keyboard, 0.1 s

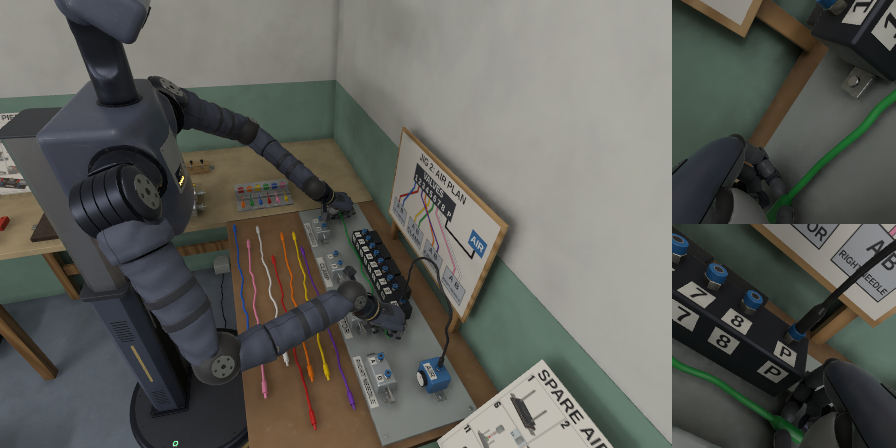R 172 834 567, 5 100 1, 98 -5 19, 1, tips 18 34 105, 19 57 107, 7 44 71, -10 40 64, -21 40 57. L 54 833 1063, -3 94 35, -97 5 -22, 1, tips 18 -34 105, 19 -57 107, 6 -43 71, -10 -40 64, -21 -39 57. Base. Camera 843, 3 63 78, 100 -4 0

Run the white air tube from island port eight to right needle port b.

R> x1 thumb 0 1 0 index 0 -1 0 middle 0 0 -1 ring 0 0 -1 L> x1 thumb 0 0 1 middle 0 0 -1 ring 0 0 -1
